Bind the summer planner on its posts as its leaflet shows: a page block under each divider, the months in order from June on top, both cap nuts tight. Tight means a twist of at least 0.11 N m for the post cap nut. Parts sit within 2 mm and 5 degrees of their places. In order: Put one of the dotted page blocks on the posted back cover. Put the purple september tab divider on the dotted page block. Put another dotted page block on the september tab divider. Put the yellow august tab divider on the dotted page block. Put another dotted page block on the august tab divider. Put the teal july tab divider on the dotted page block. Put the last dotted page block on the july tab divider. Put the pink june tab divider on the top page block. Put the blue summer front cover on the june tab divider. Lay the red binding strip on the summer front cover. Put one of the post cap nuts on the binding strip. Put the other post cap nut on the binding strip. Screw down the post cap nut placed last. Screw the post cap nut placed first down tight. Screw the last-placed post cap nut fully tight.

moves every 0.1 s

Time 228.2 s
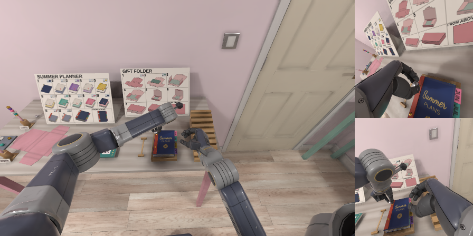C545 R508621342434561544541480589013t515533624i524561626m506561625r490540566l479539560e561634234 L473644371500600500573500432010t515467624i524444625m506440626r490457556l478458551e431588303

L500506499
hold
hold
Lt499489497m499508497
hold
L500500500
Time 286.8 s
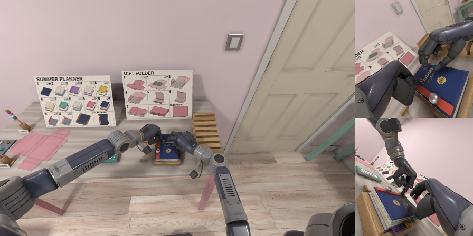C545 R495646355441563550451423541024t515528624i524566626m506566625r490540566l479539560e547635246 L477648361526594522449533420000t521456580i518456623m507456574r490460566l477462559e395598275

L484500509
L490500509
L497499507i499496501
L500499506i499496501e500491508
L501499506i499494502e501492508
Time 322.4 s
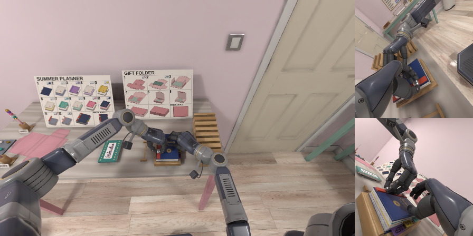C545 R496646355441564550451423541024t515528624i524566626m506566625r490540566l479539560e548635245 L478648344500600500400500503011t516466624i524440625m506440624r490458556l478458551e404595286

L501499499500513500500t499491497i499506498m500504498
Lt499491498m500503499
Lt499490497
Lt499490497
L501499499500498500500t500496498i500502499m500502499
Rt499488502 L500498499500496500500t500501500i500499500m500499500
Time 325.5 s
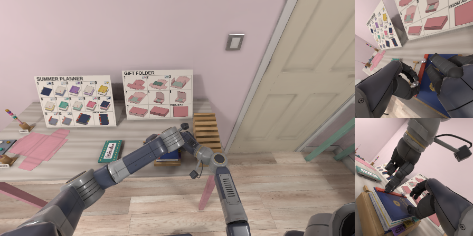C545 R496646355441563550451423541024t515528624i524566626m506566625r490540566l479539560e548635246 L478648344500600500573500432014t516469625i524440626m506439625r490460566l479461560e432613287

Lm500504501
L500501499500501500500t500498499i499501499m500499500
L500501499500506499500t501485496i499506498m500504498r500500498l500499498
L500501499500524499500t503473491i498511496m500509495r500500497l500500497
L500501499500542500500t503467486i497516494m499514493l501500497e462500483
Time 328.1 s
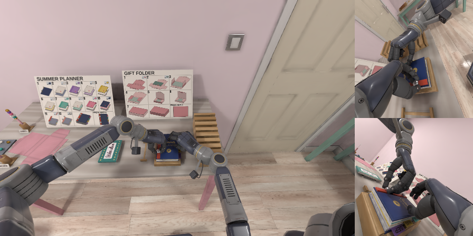C545 R496646355441564550451423541024t515528624i524566626m506566625r490540566l479539560e548635246 L478648344499600500404499473009t519466624i525442625m506441625r490457556l478458550e401595283

L501500500500534499500
L501500500500515499500t494475489i496513495m499512494
Lt492475489
L501500499t491476490
Rt500488502 Lt497480492i497512495m500510495
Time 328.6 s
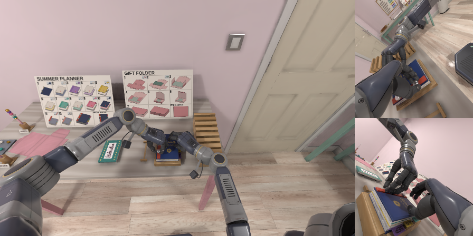C545 R496646355441564550451423541024t515527624i524566626m506566625r490540566l479539560e548635246 L478648344500600500400500503008t519465624i524442625m505441625r490457556l478458550e406594288

L501499500500499500500t496490497i499505498m501505498
L501499500500497500500t501500500i501500500m501500500e498496501
L501498500500494500500t500502500i500498500m500498500e496497499
Rt500489502 L501498499500490501500t500502500i500497500m500496500
L500499499500478501500t499503500i500496500m499496500
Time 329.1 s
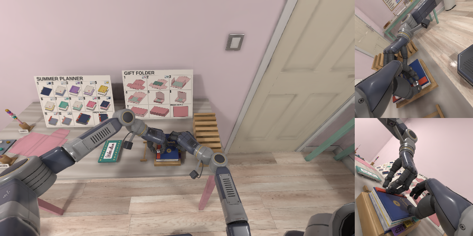C545 R496646355441564550451423541024t515528624i524566626m506566625r490540566l479539560e548635246 L478648344500600500400500494014t521468624i524440625m505439625r490457556l478458550e404594286

L500499499500464500500t497504500i500494500m500495500r500501502l500501501
L500499499500458500500t496503500i499496500r500502506l501502505e489515477
Rt499488501 L500499499500458500500i499498500m501498500r500501504l500502504
L501500500500458500500t497500500r500502506l501502506
L501500500500457500500r500501505
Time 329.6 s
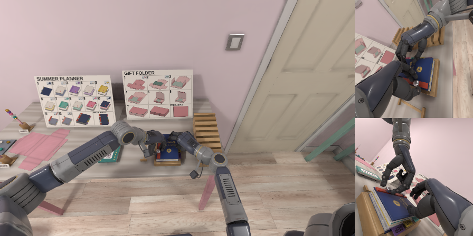C545 R496646355441564550451423541023t515528624i524566626m506566625r490540566l479539560e548635246 L478648344500600499431499428022t516472624i524434626m506435625r490459561l478461555e399600277

L501500500501456500500r500502503l501500504
L501500500501454500500r500500502l501500502
L500500500500452501500
L500500499499451501500r500500501l500500501e538516515
L500500499500450501500r500500501
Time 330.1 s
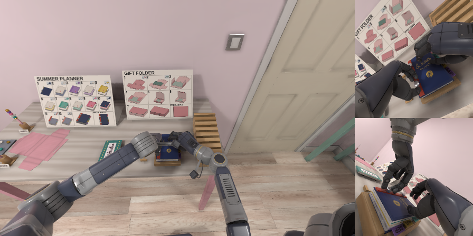C545 R496646355441564550451423541024t515528624i524566626m506566625r490540566l479539560e548635246 L478647344501600500512500401022t515472624i524435626m506435625r490460565l479461559e414612278

L500501499500451501500e541501525
L500501499499454501500
L500500499499467501500e529496517
L501501498499483501500
hold
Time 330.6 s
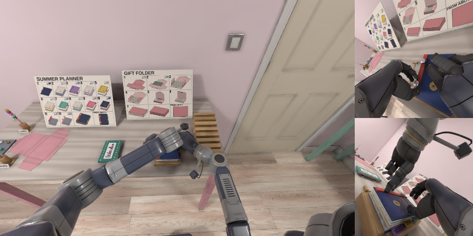C545 R495646355441564550451423541024t515528624i524566626m506566625r490540566l479539560e548635246 L478648344501600500572500431022t515472624i524435626m506435625r490460566l478461560e430612287

hold
L499500499500500500500
Rt499488502
Lt500496500i500505500m500503500
L500500500500499501500t500495500m500504500
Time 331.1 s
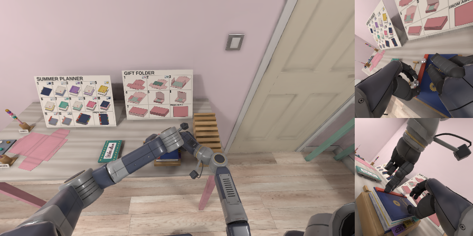C545 R496646355441564550451423541023t515528624i524566626m506566625r490540566l479539560e548635246 L478648344501600500573500431021t515471624i524435626m506435625r490460566l478461560e431612288

Lt500495500i500506500m500504500
Rt499487501 Lt499500500i500506500m500504500
Lt500501500i500501500m500504501
Lm500504500
Rt498487501 L500501499t501486496i499507497m500503498r500500499l501500499
L500501499500501500500t503475491i498513495m500507495r500500497l501500497
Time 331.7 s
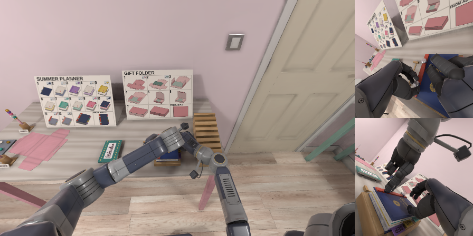C545 R496646355441564550451423541024t515528624i524566626m506566625r490540566l479539560e548635246 L478648344500600500573500432013t515469625i524440626m506442625r490460566l479461560e431612288

L500500499500505500500t503474491m500508496
L499500500500523500500t503477491m500508496r500500497l501500497
L499500500500543500500t503474490i497513495m499509495r500500497l501500497e460499483
L500500500500552500500t502471488i497515495m499510495
Rt499487502 L500500500500549500500t499469486i496517494m499510495r500500497l500500498e457492480
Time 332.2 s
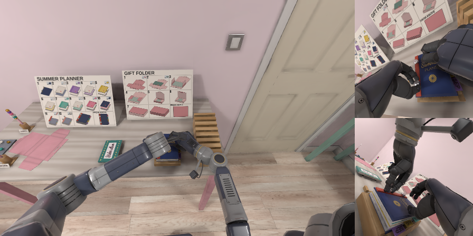C545 R496646355441563550451423541024t514528624i524566626m506566625r490540566l479539560e548635246 L478648344499600500528500404008t521466624i524441625m505444623r490460561l479461555e417612282

L501500500500531499500t496469486i496518493m500508496r500499497l500500498
Rt500488502 Lt492472487m501506497l500500498
Lt490474489m501504498r500499497l500499498
L502501500500501500500t489476489i497519492m501503498
R501500500500500500500 Lt487477490i498518493m500502499r500499498
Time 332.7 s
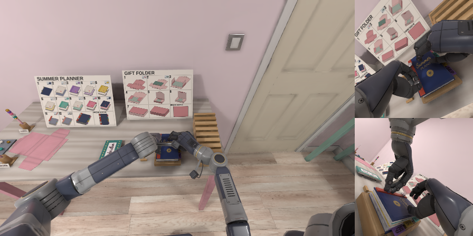C545 R496646355441564550451423541024t514527624i524566626m506566625r490540566l479539560e548635246 L478648344500600500501500400007t524465624i523440626m505447623r490459557l479460552e411610279

Rt500488501 Ll500499499
Rt500489501 Lt486476490r500499499
R501502499 Lt485476489i496517493r499499499l500499499
R501500500500500500500t500491501
Rt500492501
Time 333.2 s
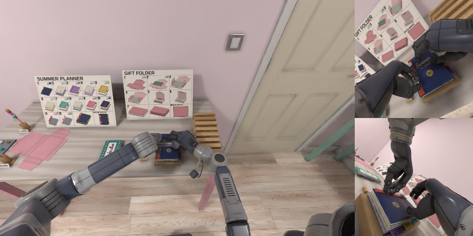C545 R496645356441563550451422540028t515523625i524566626m506566625r490540566l479539560e548635246 L478648344500600500501500400006t522464623i526440626m504446623r490458556l478459551e411610279

Lt485478490r500499500
Rt500495501
Rt500494500i500501500m500502500 Lt488479491i496516494
Rt499487500i500508500m500508500 L501501501501500500500t495490496i498508497m501501499
L502501501501498500500t501500500i499500500m500500499r500501500
Rt499486500 L502500501500494500500t500502500i499498500m500498500
R501502499t499486500 L502499500500491500500t499502500i500497500m500496501
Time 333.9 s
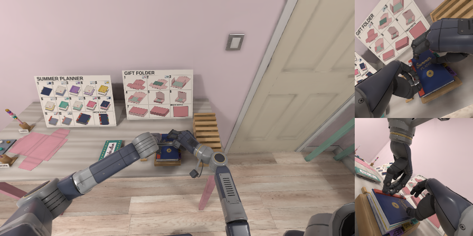C545 R496645356440563550451422540038t515521624i524574626m506574625r490540566l479539560e548635246 L478648344500600500506500400009t524466624i526439626m504446622r490458556l478459551e412610279

R502497498499500499500 L502497500500492500500t498503500i500496500m500495501
R503490497 L502495499t496508500i500491500m500488502r500501502l500501501
R504481496499500499500 L501490499t494515500i499488499m501482501r500501504l500501503
R506473494t500497500 L500485499t495511500m501486501l501502506
R510469490t501507500 L499479498501499499500t496507501i499495500r500501506
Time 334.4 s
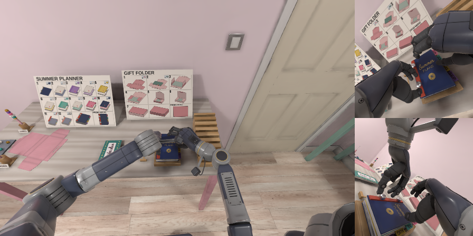C545 R497637354441564549450423541051t514509625i524574626m506574625r490540566l479539560e549635245 L478643344500600500513500401037t518479624i525427625m505428624r490459559l478460554e414610281

R514469486t501510500 L498473496502498498500i499499500m501498501e496492505
R516469483 L494474494504496495500t498500500r500500504l500500502e492496498
R517470483t500505500 L490481491506493491500r500500502l500500502
R516472484 L487487488507491489500t499500500r500500502
R514475486 L486491487508490489500l500500502
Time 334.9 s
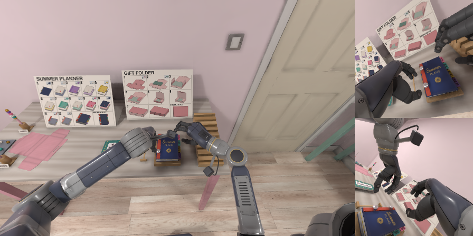C545 R506620346441564549450423541041t515519625i524574626m506574625r490540566l479539560e552635241 L474632341512599509523507403040t515480624i524426625m506426625r490460565l478461558e409611275

R511481490 L487492487508490489500r500500501
R507488494 L488492488508490489500
R503494496 L487493488508490489500
R501498498 L487493488508490489500e499514462
L488492487508490489500e501512463
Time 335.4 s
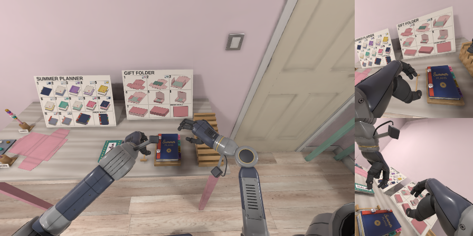C545 R509615343441564549450423541040t515519625i524574626m506574625r490540566l479539560e552635241 L468627335529591529544514411040t515481625i524426625m506426625r490460566l478461560e408621255

L488492487508490489500e503511461
L488493488508490489500e503508461
L488493488508490489500e500503464
L488492487508490489500
L488492487508490489500
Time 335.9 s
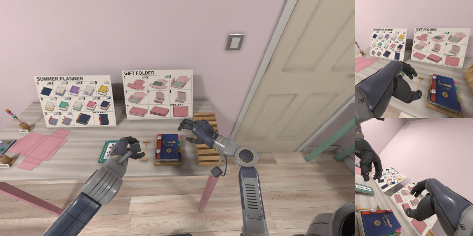C545 R509615343441564549451423541040t515519625i524574626m506574625r490540566l479539560e552635241 L461623329539578549563516424040t515481625i524426625m506426625r490460566l478461560e408624234

L489494488508491490500e487490475
L490495489507492491500e482486483
L492496492505494493500e484487491
L495497495503496495500e489490497
L498498497e494494500
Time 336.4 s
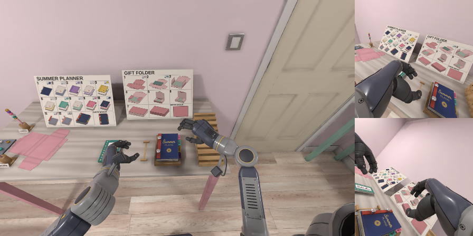C545 R509614343441564549450423541040t515519625i524574626m506574625r490540566l479539560e552635241 L457619325543565563575513435040t515481625i524426625m506426625r490460566l478461560e401617226

Le498498501
hold
hold
hold
hold
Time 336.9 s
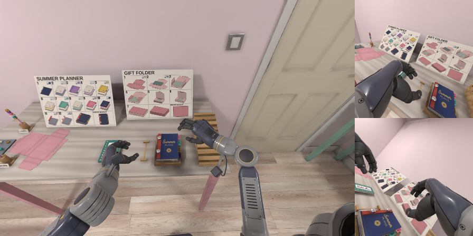C545 R509614343441564549450423541040t515519625i524574626m506574625r490540566l479539560e552635241 L456619325543564563575513436040t515481625i524426625m506426625r490460566l478461560e400617226

hold
hold
hold
hold
hold
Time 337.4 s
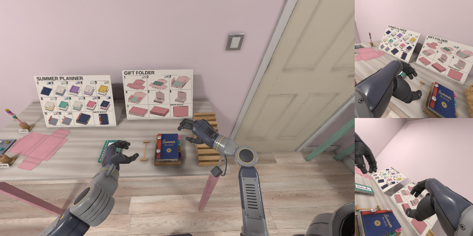C545 R509614343441564549450423541040t515519625i524574626m506574625r490540566l479539560e552635241 L456619325543565563575513436040t515481625i524426625m506426625r490460566l478461560e400617226

done
